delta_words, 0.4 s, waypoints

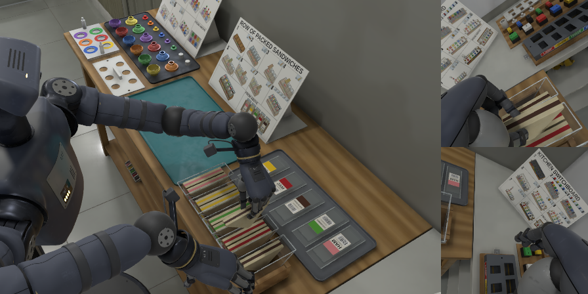R -3 809 429, 0 100 0, 100 0 1, 96, tips 15 -12 123, 21 106 124, 4 106 125, -13 107 122, -28 104 102. L 73 914 685, -13 99 -6, -51 -1 86, 7, tips 16 -31 124, 16 -61 125, 7 -45 63, -10 -43 56, -22 -42 51. Base. Camera 1111, 0 71 71, 100 0 0

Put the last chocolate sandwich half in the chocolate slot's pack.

R right 1 away 1 tipaway 0 L right 33 down 5 near 85 tipnear 4 tipleft 5 close 7t501491498i501510497m500501500r500500500l500500500 B500500500
